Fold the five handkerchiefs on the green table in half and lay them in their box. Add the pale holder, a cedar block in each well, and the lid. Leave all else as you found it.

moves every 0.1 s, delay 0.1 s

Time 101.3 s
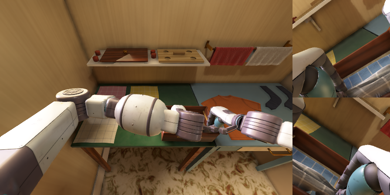C544 R586634335500600510500490600000t519542654i526561654m506560655e672555230 L541634336500600510500510400000t520456652i527441654m507447650e428588330 E500546

hold
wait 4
R501504500 L500503501
R501507500 L500507502
R500512501 L499511502
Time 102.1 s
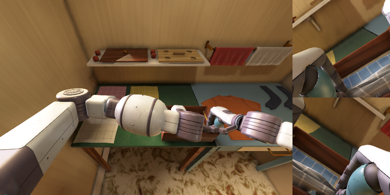C544 R586635335500600510500490600000t519542654i526561654m506560655e672555230 L541635336500600510500510400000t520456652i527441654m507447650e428589330 E500546

R500513502 L499513503
R500514504 L499513505
R501512507 L500512508
R500511511 L500510512e497499500
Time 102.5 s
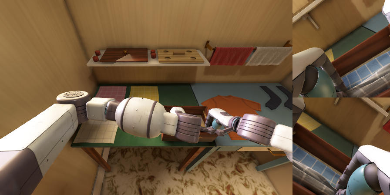C544 R586639336500600510500490600000t519542654i526561654m506560655e671561229 L541639337500600510500510400000t520456652i527441654m507447650e427591329 E500546

R501510515 L499510515e496497501
R501509516 L499509517
R500510516 L499509517
R500509515 L499508516501500500500
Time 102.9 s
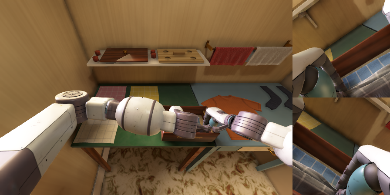C544 R586643342500600509500491600000t519542654i526561654m506560655e669571230 L541643343500600510500510400000t520456652i527441654m507447650e426591329 E500546

R500510514501500500500 L500509515
R501509514502500500500 L500510514501500500500
R501510513 L500510514501500500500
R501511513502500499500 L499510514502500500500e498499500
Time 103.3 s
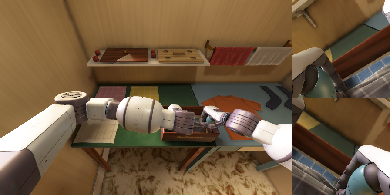C544 R586647348499599511500489599000t519542654i526561654m506560655e666580232 L541647349500599511500511401000t520456652i527441654m507447650e425591328 E500546

R500511513502500499500 L499511514e498498500
R500512512502500500500 L499511514502501500500
R501512512502500500500 L500511513502501500500
R501512512502500500500 L500511513502500500500
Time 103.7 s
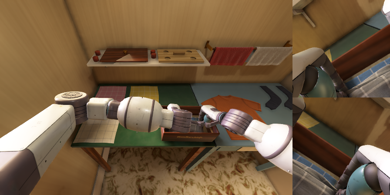C544 R586651353500599513500487599000t519542654i526561654m506560655e663587234 L540651354499599513500513401000t520456652i527441654m507447650e425591328 E500546

R501511512503500500500 L500511513502500500500
R500510512 L499511513503500499500
R500510511503499499500 L499509512
R500508509 L499507510502500500500
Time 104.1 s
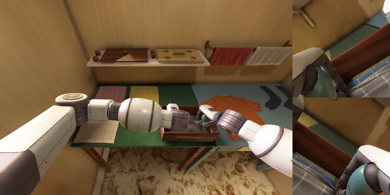C544 R586656358500599516501484599000t519542654i526561654m506560655e660593235 L541656359500599516500516401000t520456652i527441654m507447651e425593327 E500546

R501506506502500500500 L500505507
R501503504 L500504504501500500500e500498501
L499501502501500500500
hold
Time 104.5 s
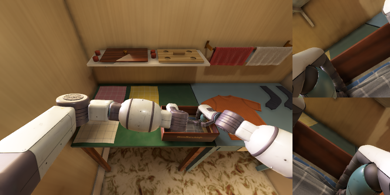C544 R586658361500598518500482598000t519542654i526561654m506560654e659596235 L540658361500599517500517401000t520456652i527441654m507447650e425594327 E500546

hold
hold
Rt505527490i503484493m501494496 L500500502t504483494i502514494m500498500
Rt504515495i503496498m500503498 Lt503491498i502502499m499489503
Rt502502498i501504498m500512500 L500500501t501501501i502487501m499482503
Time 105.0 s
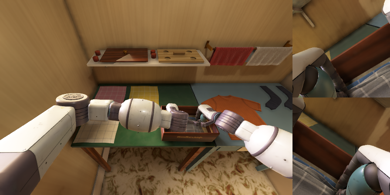C544 R586658361500598518500482598000t519542654i528561654m506561654e659596235 L540657361500598518500518402000t520457652i528441654m507446651e425593327 E500546

Rt500496500i499515502m500515501 Lt500505502i500483501m499477505
Rt501494500i499518501m500513500 Lt501507502i500483500m500486502
Ri500513501m500507500 Lt500505501i500491500
Ri500504499m500501500 Lt500501500m500496500
